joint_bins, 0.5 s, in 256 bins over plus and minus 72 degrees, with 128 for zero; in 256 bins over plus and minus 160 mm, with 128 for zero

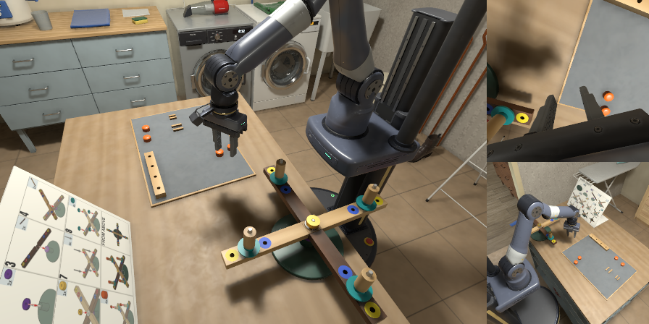R joints -8 37 82 0 61 -31, 531 67 145, 0 0 -100, 62 -78 0, 41. Torso joints 533. Base. Camera 696 637 636, -26 -69 -67, -94 34 2

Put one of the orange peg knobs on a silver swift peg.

148 133 137 127 113 144 95 128 128 128 128
